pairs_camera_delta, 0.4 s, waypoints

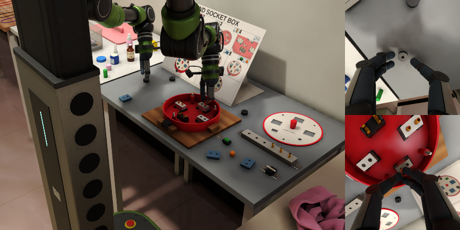R 124 -59 1490, -3 74 67, -17 -66 73, 0, tips 0 -8 145, 12 8 147, -12 4 145. L -109 -169 1713, -2 80 60, 17 59 -79, 33, tips 0 26 146, 12 -24 147, -12 -24 147. Base. Camera 836, 1 -84 -55

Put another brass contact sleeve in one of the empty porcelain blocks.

R: position x=+0 y=+6 z=+4 thumb thumb_x=+0 thumb_y=+3 thumb_z=-1 index index_x=+0 index_y=-6 index_z=-2 middle middle_x=+0 middle_y=+0 middle_z=+0 | L: position x=+0 y=+0 z=+0 grip=-1 thumb thumb_x=+0 thumb_y=+0 thumb_z=+0 index index_x=+0 index_y=+0 index_z=+0 middle middle_x=+0 middle_y=+0 middle_z=+0
